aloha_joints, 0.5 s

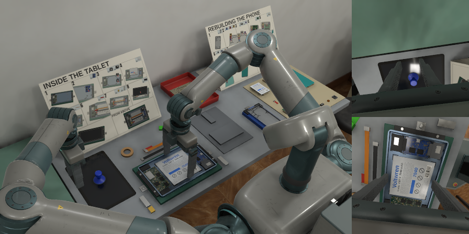R joints 115 10 -107 113 -71 70 4, 464 36 40, 0 0 -100, -100 -4 0, 125. L joints 124 54 -123 103 -73 82 -48, 581 373 70, -1 0 -100, 100 0 -1, 50. Torso joints 500. Camera -208 574 1022, 59 -46 -66, -59 -81 3
[2.158, 0.941, -2.152, 1.793, -1.266, 1.423, -0.839, 0.39, 2.006, 0.183, -1.873, 1.978, -1.244, 1.218, 0.064, 0.98, 0.500]

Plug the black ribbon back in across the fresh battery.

[2.159, 0.941, -2.151, 1.793, -1.265, 1.424, -0.839, 0.39, 1.971, 0.151, -1.824, 1.860, -1.238, 1.294, -0.389, 0.98, 0.500]
